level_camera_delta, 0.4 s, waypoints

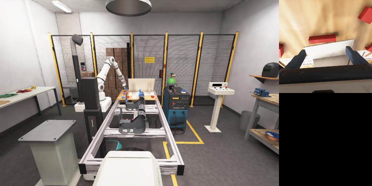R -203 521 1830, 36 93 -1, 6 -1 100, 110. Base. Camera 638, 0 30 96, 100 0 0

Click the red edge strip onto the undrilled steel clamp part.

R490537493500499499500 B500500500
